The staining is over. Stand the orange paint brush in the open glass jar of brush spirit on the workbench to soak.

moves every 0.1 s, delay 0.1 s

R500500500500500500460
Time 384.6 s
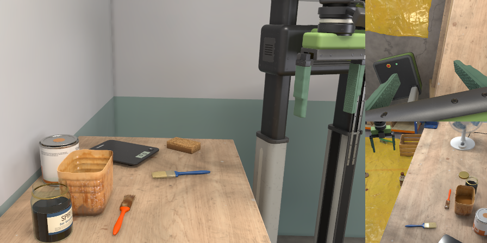C516 R571544422500600500406500466110e585477443

R496500500500501500460
R489500501500502500460
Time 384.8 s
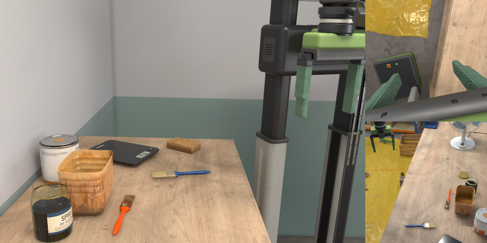C516 R571544422500600500406500466098e585477443

R475500502501504501460
R458500503502506501460
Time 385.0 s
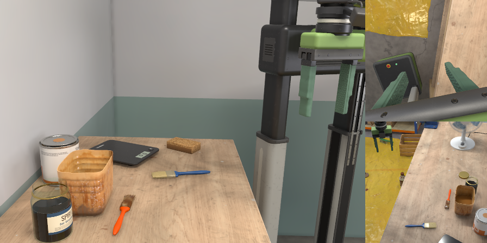C516 R569544422500600500406500467069e584477443

R440500504503508502465
R425500506503510503500
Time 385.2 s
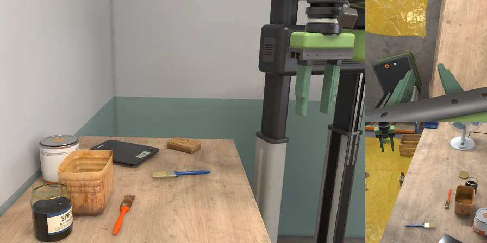C516 R563544422499600501405500470040e580477442

R416500507504511503500
R412499508504512503500
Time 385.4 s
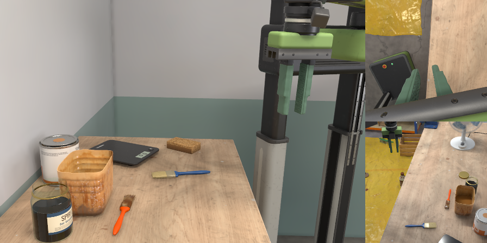C516 R551544423498600503403499475027e571477441

R411499508504511503500
R411499508504511503500
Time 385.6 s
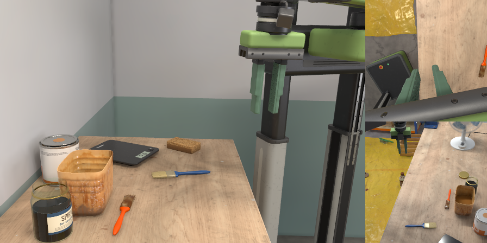C516 R538544424498600505402499481027e560477439

R411499508504510503500
R412499508504509503500
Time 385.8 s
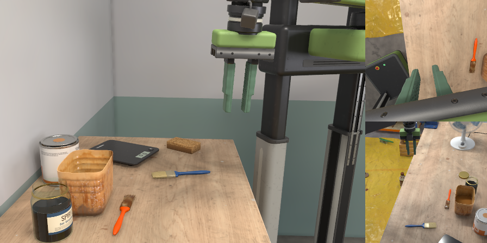C516 R524544425497600507401498487027e547477438

R412499508504509503500
R412498507504508503500
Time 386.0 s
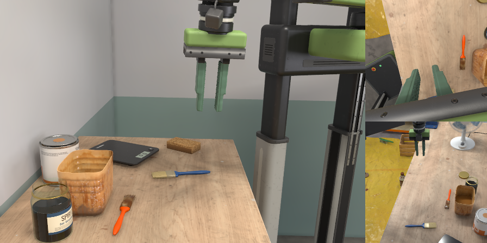C516 R511544426496599510400497492027e535477436

R414498507504508503500
R415498507504507503500
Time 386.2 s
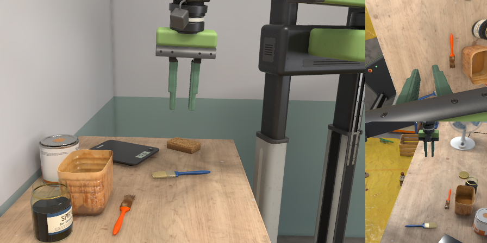C516 R497543427495599512400496496027e523477435

R423499507504507503500
R432499506504505502500
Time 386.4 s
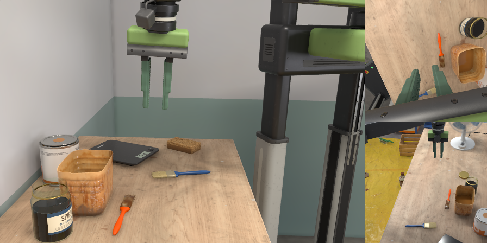C516 R484543427495599514400495500027e511477433

R448499505503504502500
R463499503
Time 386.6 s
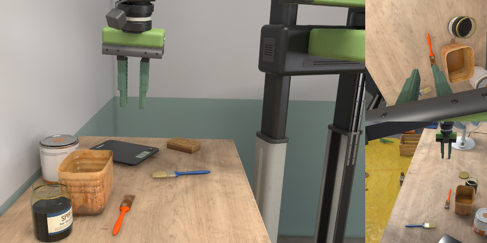C516 R474543428495598516400494503027e500477432

R477499502501502501500
hold
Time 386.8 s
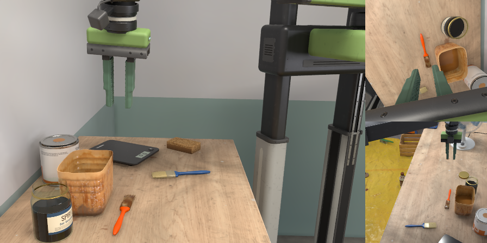C516 R468543428494598517400493504027e493477431

hold
hold
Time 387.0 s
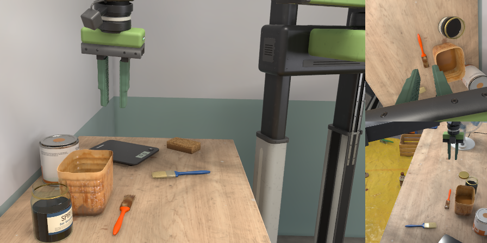C516 R466543429494598518400493505027e491477431

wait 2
R500502500
R500506500e501507500
R500513500e501513500
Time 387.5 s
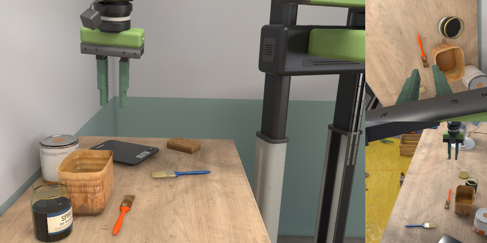C516 R466543429494598518400493505027e491477431

R500519500e501519500
R500525500e501524500
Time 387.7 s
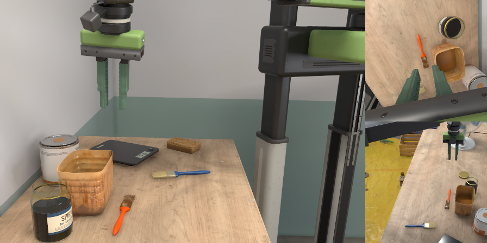C516 R466544429494598518400493505027e491478431

R500531499e501528501
R500536499e500530502
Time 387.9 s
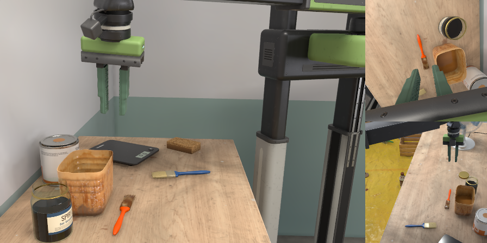C516 R466548429494598518400493505027e491482431

R500538500e500531503
R500537500e500531502
